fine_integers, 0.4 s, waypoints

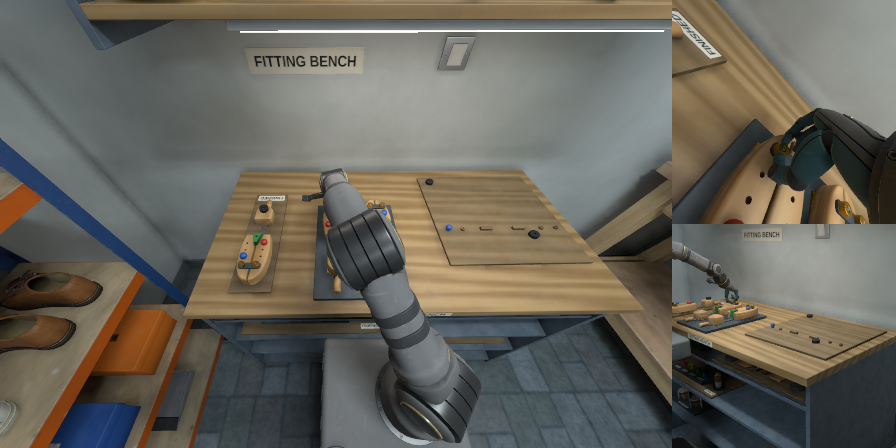R 581 177 57, -1 1 -100, 100 -2 -1, 6, tips 14 26 90, 16 51 92, 6 37 56. Base. Head 0 49. Camera 17 160 622, 65 0 -76, 0 -100 0
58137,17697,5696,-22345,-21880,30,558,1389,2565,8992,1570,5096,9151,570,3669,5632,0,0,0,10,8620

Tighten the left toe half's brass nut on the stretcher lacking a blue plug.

58162,17804,5928,-23727,-20625,-40,0,1545,3005,8831,1623,4541,8908,572,3771,5241,-6,14,1,6,8619
